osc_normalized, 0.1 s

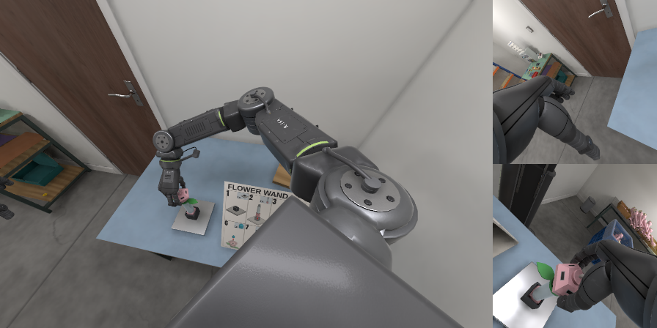R 472 -79 210, 1 -1 -100, -65 76 -1, 51, tips 12 7 104, 20 70 105, 5 70 105, -8 34 55, -18 33 50. L 575 198 425, 0 0 -100, -100 0 0, 81, tips 13 10 103, 18 -89 104, 3 -90 105, -11 -90 102, -24 -88 86. Base. Head -44 51. Camera 109 -52 740, 44 -44 -78, -70 -72 0

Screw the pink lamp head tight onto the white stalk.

[0.007, 0.001, -0.002, -0.008, -0.005, -0.341, 0.16, -0.001, 0.013, -0.006, 0.000, -0.011, -0.006, -0.002, -0.010, -0.006, 0.000, 0.000, 0.000, 0.006, 0.000, -0.001, 0.000, -0.002, 0.000, 0.000, 0.000, 0.000, -1.00, 0.000, 0.000, 0.000, 0.000, 0.000, 0.000, 0.000, 0.000, 0.000, 0.000, 0.000, 0.000, 0.000, 0.000, 0.000, 0.000, 0.000, 0.000, 0.000, 0.000]
